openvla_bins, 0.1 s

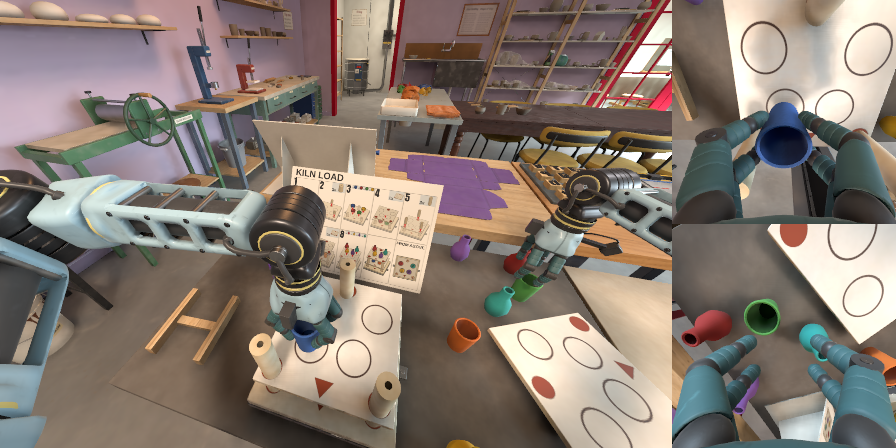R 465 105 538, -3 77 64, -57 51 -64, 55, tips 18 -36 131, 19 35 131, -19 35 131, -19 -35 131. L -49 173 376, -1 77 63, 96 17 -20, 29, tips 19 22 130, 19 -23 131, -19 -22 130, -19 22 130. Base. Camera 551, 0 -77 -63

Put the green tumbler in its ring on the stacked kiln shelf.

133 133 133 129 129 127 126 128 128 128 128 128 128 128 128 128 128 128 128 128 128 128 128 128 128 32 128 128 128 128 128 128 128 128 128 128 128 128 128 128 128
